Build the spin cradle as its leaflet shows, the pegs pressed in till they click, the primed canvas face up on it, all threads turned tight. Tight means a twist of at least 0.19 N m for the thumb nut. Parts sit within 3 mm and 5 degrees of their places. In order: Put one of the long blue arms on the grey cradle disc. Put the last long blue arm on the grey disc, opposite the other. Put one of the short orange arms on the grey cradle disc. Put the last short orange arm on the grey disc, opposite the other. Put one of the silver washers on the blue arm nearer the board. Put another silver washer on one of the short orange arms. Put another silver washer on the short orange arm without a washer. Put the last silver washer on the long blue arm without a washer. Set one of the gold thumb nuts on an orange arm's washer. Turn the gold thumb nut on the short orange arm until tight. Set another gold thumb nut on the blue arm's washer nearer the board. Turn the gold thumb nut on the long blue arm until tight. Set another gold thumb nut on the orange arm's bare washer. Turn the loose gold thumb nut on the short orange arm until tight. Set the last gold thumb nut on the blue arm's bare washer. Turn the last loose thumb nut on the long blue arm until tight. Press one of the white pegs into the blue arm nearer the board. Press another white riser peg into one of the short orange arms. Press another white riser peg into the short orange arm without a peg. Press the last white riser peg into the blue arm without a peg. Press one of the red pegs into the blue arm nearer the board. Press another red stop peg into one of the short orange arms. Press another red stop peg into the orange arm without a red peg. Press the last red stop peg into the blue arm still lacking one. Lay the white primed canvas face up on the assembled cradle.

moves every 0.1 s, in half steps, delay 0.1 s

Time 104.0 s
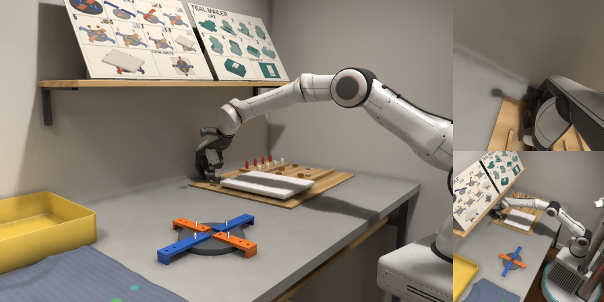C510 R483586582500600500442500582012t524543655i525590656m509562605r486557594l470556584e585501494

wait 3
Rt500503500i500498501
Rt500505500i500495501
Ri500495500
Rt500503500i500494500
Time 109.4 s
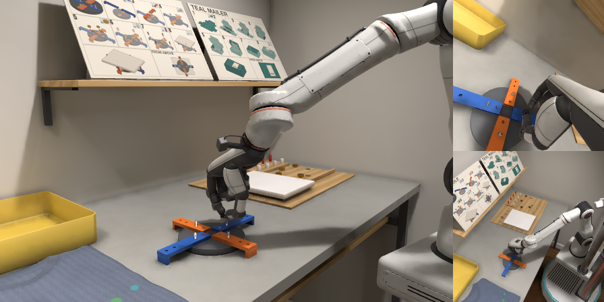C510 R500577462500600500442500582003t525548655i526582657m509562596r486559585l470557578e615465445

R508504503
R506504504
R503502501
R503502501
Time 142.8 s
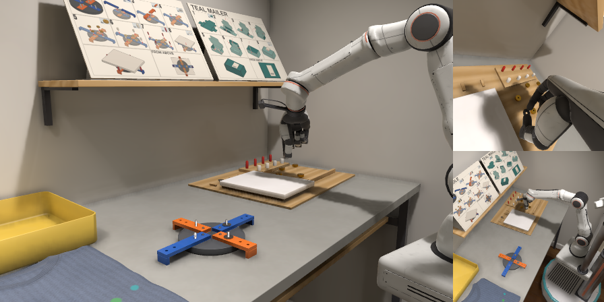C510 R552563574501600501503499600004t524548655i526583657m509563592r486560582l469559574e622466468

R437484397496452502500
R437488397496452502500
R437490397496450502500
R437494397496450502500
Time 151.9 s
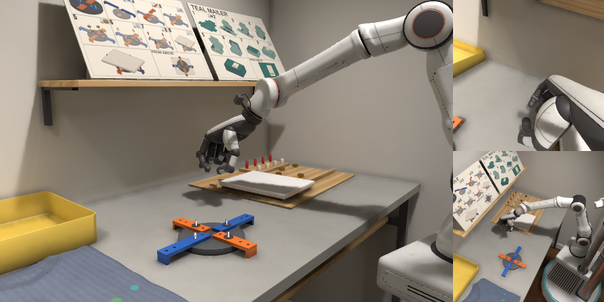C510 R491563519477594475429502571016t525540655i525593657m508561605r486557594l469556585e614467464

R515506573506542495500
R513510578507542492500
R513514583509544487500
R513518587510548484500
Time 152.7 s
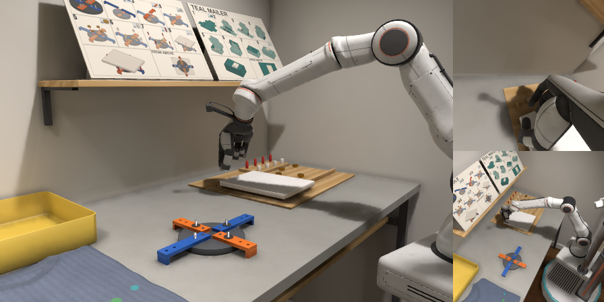C510 R497570561485599497498502600016t525540655i525593657m508561605r486557594l469556585e595481477

R508528576502540481500
R506532555500530482500
R500534524500514487500
R500524504502504490500
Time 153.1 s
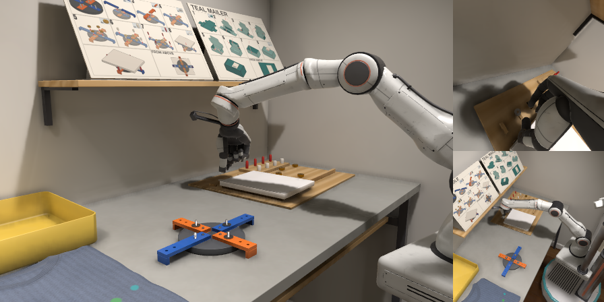C510 R500577575497600499525502597016t525540655i525593657m508561605r486557594l469556585e583496486

R500510500
R502500499
hold
hold
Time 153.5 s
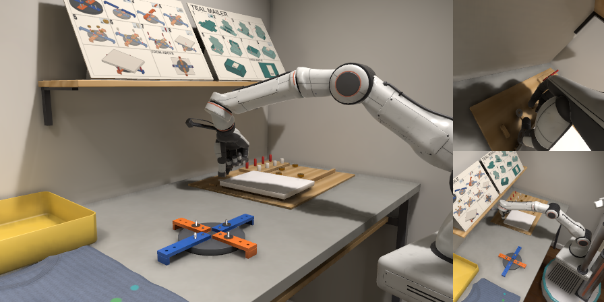C510 R500580576500600500526500597016t525540655i525593657m508561605r486557594l469556585e582498486

hold
hold
R502498499
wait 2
R494506501
R485512505
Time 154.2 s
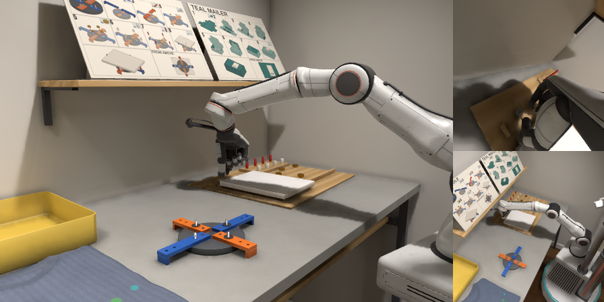C510 R499580576500600500525500597016t525540655i525593657m508561605r486557594l469556585e581499486

R485516505
R490514503
R496512500
R498510501
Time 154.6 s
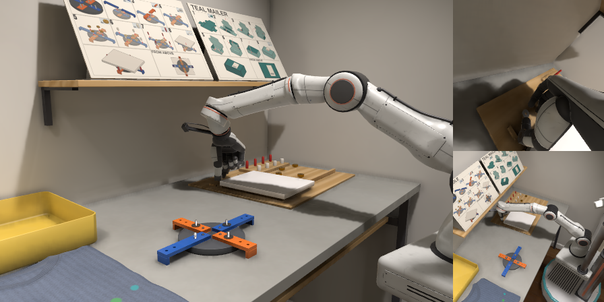C510 R496584576500600500525500597016t525540655i525593657m508561605r486557594l469556585e579503487

hold
R503500501
hold
hold
hold
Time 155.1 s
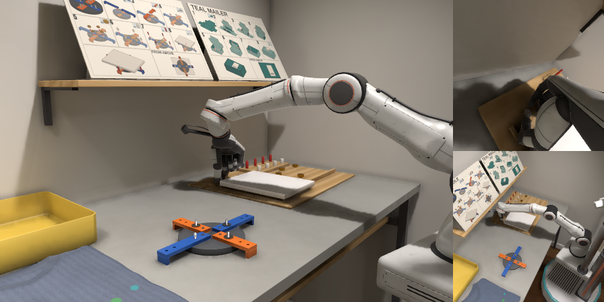C510 R496585577500600500525500597016t525540655i525593657m508561605r486557594l469556585e578504488

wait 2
Rt500508500i500494500
hold
Ri501494499
Ri501494499
Ri501494500
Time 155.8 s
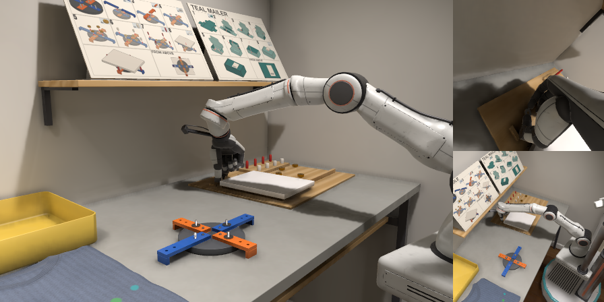C510 R496585577500600500525500597005t525548655i525587657m508561605r486557594l469556585e578504488

Rt500501500i500495500
Rt500499499i500499499
Rt500502498i500498498m500501497r500500496l501500497
Rm501500495l501501496
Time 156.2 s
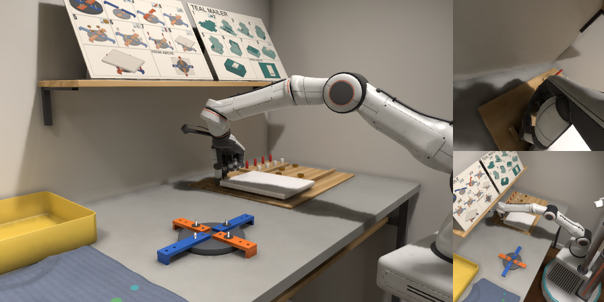C510 R496585577500600500525500597004t525548654i526583656m508561604r486557593l470556584e578504488

Rt500504499i500497499r500500496
Rm500500495r500500496l501501496
Rm500500495r500500496
Rm500500496r500501496l500501497
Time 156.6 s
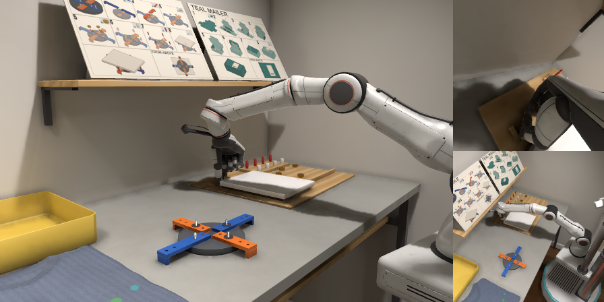C510 R496585577500600500525500597002t524549654i526583656m509562597r486557587l470557579e578504488

R502494499m500500496r500501496l500501497
R502488499m500501496r500501496l500501497
R501478497502500499500i501496499l500501497
R502470495508500498500m500501498r499502498
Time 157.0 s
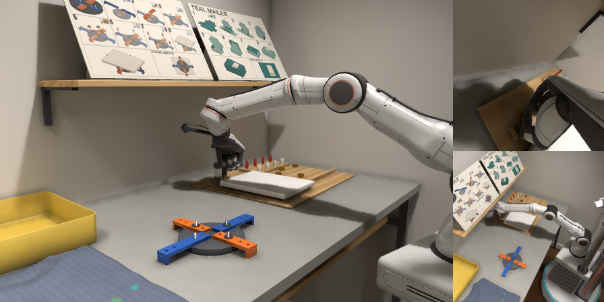C510 R496583576500600500525499597003t524549654i526583656m509562592r486558583l469558575e578503487

R500464478514500498500
R498462450516504497500
R495462420517506494500
R494466399517506494500
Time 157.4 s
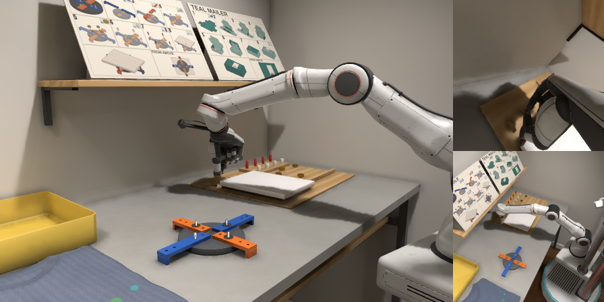C510 R495575567503599512528488595003t524548655i526582657m509563591r486560582l469559574e579496479

R491468384517508494500
R490468378516510492500
R491470376514510493500
R491472380513510494500
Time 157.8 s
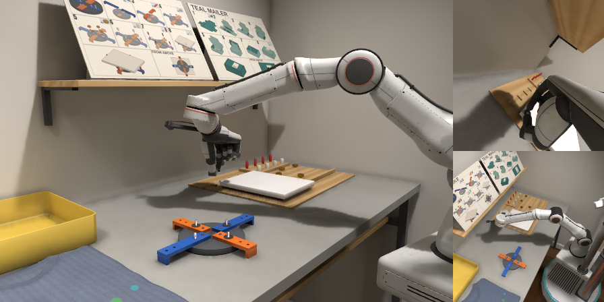C510 R492568542507597524533475591003t524548655i526582657m509563591r486560582l469559574e578491466

R491476380510510493500
R491482380506510495500
R492488377503510496500
R492492377501510497500
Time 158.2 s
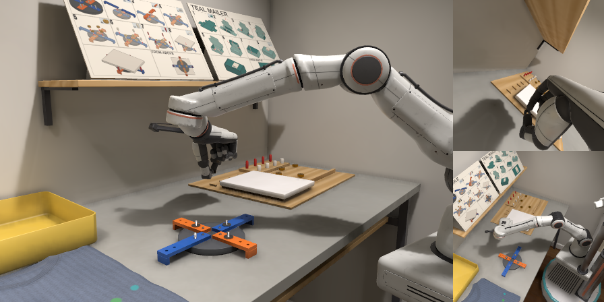C510 R491564519511595530538468587003t524548655i526582657m509563591r486560582l469559574e576491457

R492496377496510497500
R491500380494508501500
R494506381490508503500
R494512381487510504500
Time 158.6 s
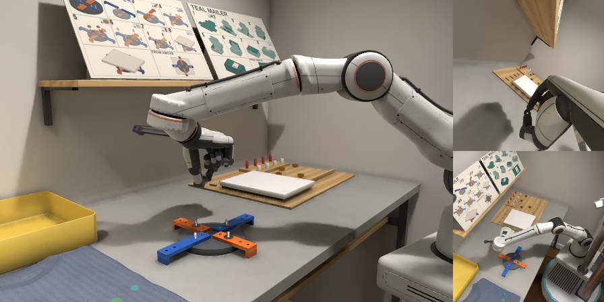C510 R488564489513596527544471585003t524548655i526582657m509563591r486560582l469559574e572495445

R495516383485510505500
R495520383484510508500
R496520385482510509500
R494520385480508509500
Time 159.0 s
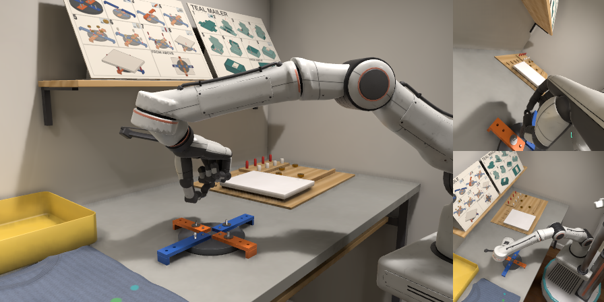C510 R486568463509598516552482584003t524548655i526582657m509563591r486560582l469559574e569500437

R495520396482508509500
R498524412484508508500
R499526438485504510500
R501528471486502509500
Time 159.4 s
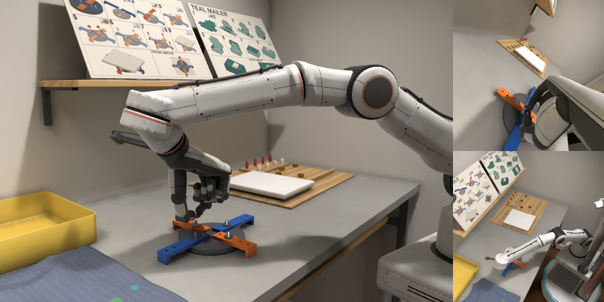C510 R484574444503600505557495582003t524548655i526582657m509563591r486560582l469559574e569502432

R502520490489500505500
R501510497493500503500
R502500499
hold
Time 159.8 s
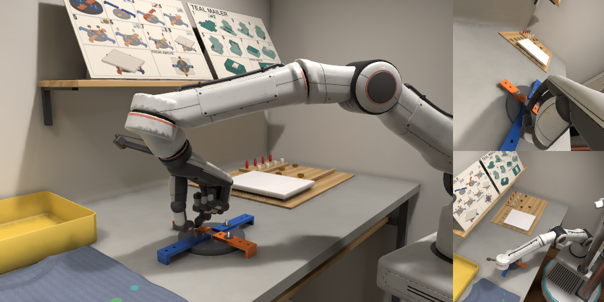C510 R484577442500600500557500582003t524548655i526582657m509563591r486560582l469559574e570500432

hold
hold
Rt501503499
hold
hold
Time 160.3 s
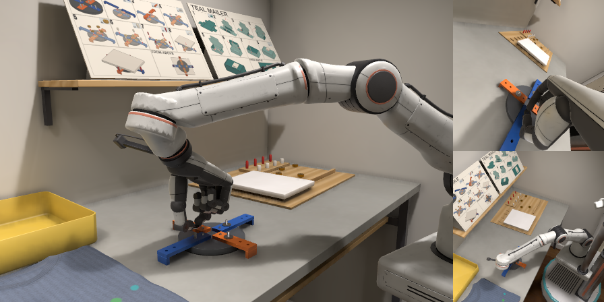C510 R484577442500600500557500582003t525548655i526582657m509563591r486560582l469559574e570500432

R503500501
R502504499
R504506498
R504504498
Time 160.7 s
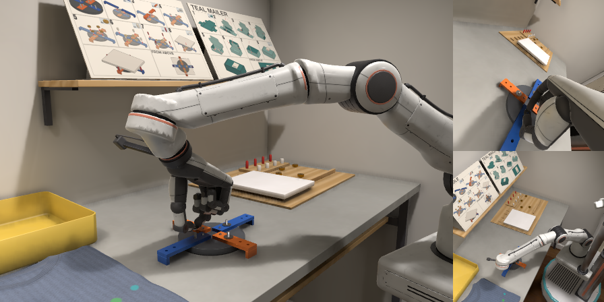C510 R484577442500600500557500582003t525548655i526582657m509563591r486560582l469559574e570500432

R502502499
R502502499
R503504501
hold
